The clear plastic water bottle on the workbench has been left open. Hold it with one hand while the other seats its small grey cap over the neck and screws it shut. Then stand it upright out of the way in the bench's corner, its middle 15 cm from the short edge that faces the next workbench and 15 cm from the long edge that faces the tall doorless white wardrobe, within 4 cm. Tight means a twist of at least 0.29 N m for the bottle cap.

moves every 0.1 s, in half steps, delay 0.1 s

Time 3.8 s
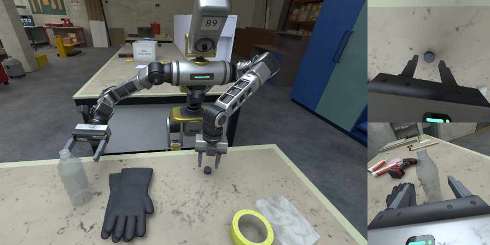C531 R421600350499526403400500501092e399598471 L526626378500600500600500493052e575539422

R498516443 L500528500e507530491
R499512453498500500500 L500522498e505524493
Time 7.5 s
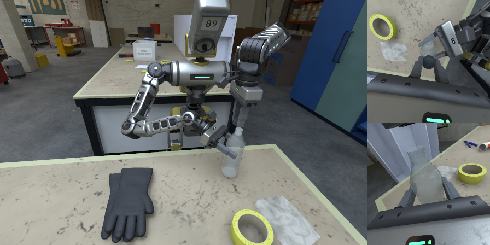C531 R553602374580526446444500417063e443612422 L545575375500600500483500599028e584515436

R502512502500498500500 L500522500
L500514500
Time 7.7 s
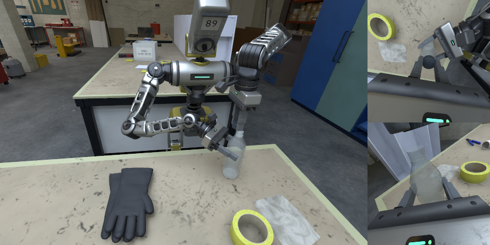C531 R553603374581526447445500417063e443612422 L545578376500600500484500599028e585516436

L500506500
L500502500
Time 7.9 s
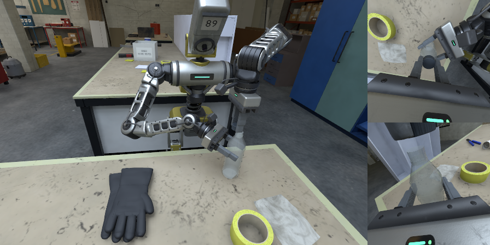C531 R553603374581526447445500416063e443613423 L545578376500600500484500599028e585516436

R500502498 L500502500
hold
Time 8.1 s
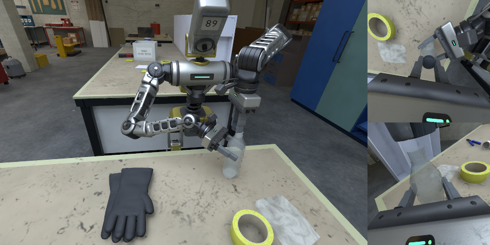C531 R553603374581526447445500417063e443613423 L545579376500600500484500599028e585516435

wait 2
L502500500
L506502501
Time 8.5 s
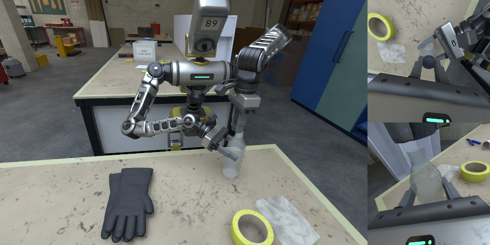C531 R553603374581526447445500417063e443612422 L545579376500600500484500599028e585516436

L508504501
L508506501
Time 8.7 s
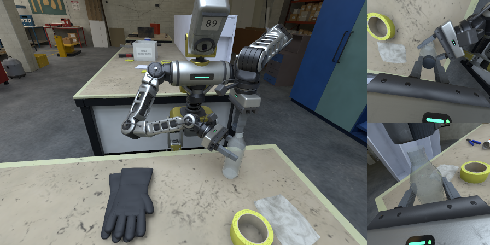C531 R553603374581526447445500417063e443612422 L546579376500600500484500599028e586516436

L508506501e515508496
L508504503e519512495
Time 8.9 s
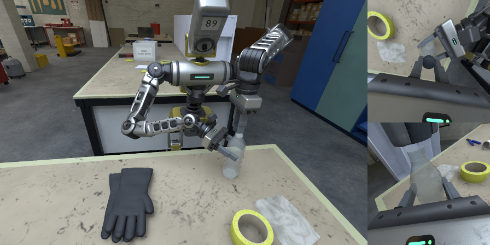C531 R553603374581526447445500417063e443612422 L547580376500600499484501599028e587517436

L510506503
L508506501502500500500
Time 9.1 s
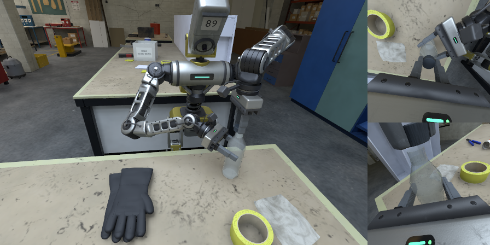C531 R553603374581526447445500417063e443613422 L547580376500600500484500599028e589518435

L506508501
L504510501
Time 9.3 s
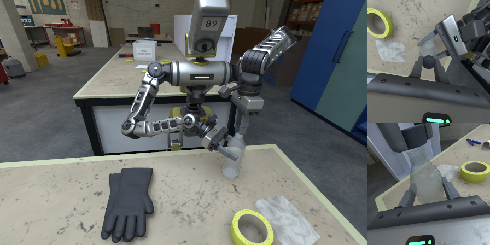C531 R553603374581526447445500417063e443613422 L548581377500600500484500599028e589518435

L502510500
L500510500
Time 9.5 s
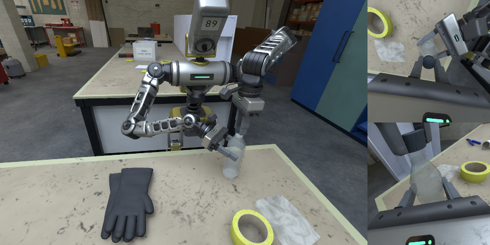C531 R553603374581526447445500417063e443613422 L549582377500600500484500599028e590518435

L500510498
L500510498
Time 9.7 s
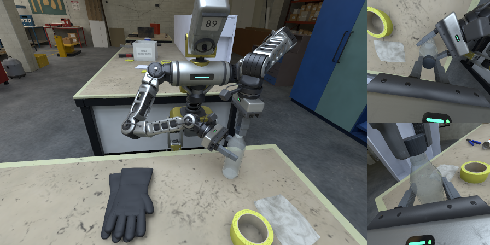C531 R553603374581526447445500417063e443613422 L549583377500600500484500599028e590519435

L500510500
R500500500 L500500500
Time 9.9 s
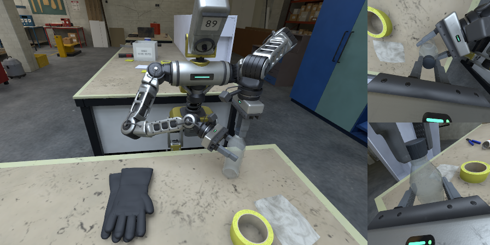C531 R553603374580526447445500417063e443613422 L549584377500600500484500599028e590519435

hold
hold
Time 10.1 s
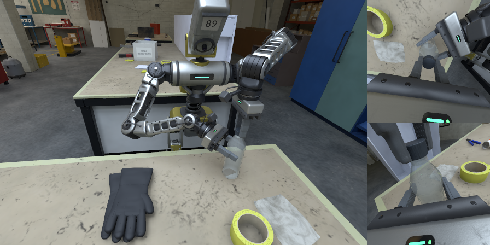C531 R553603374580526447445500417063e443612422 L549584377500600500484500599028e590519435

hold
hold
hold
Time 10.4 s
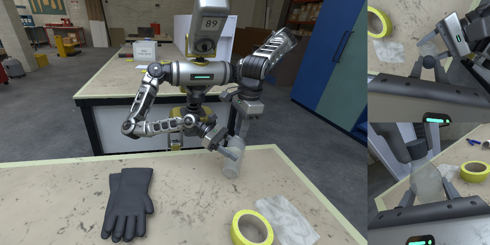C531 R553603374580526447445500417063e443613422 L549584377500600500484500599028e590519435

L500502500500528500500
L500502500500558500500
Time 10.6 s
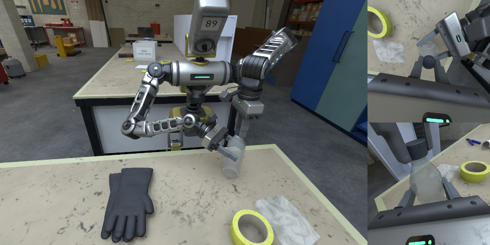C531 R553603374580526447445500417063e443613422 L549584377500600500492500600028e590519435

L500502500500580500500
L500502500500596500500
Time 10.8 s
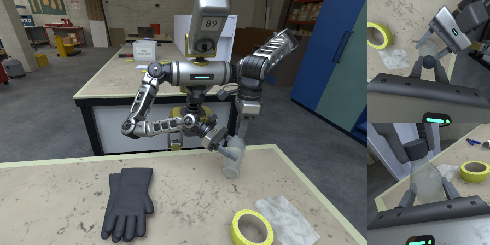C531 R553603374580526447445500417063e443613422 L549584376500600500522500598028e592521434

L500502500500602500500
L500502500500604500500
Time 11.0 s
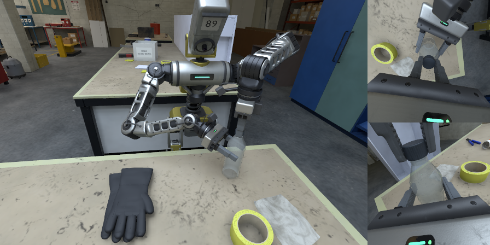C531 R553603374580526447445500417063e443613422 L549584376500600500557500582028e594523433

L500502500500604500500
L500502502500604500500
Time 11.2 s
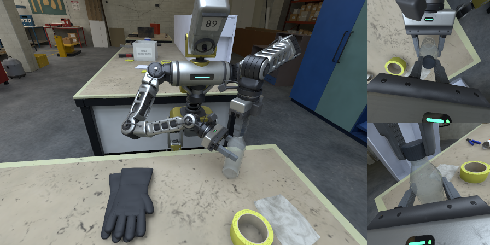C531 R553603374580526447445500417063e443613422 L549584376500600500585500553028e595525432

L500502502500604500500e509514495
L500502500502604500500
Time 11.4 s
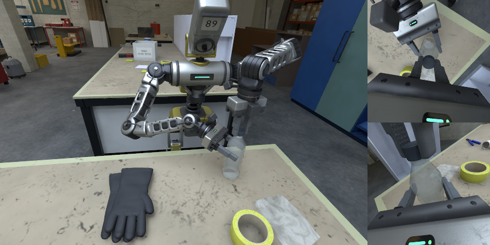C531 R553603374580526447445500417063e443613422 L549584377500600499599500516028e596527431

L500502500502604500500
L500502500500602500500
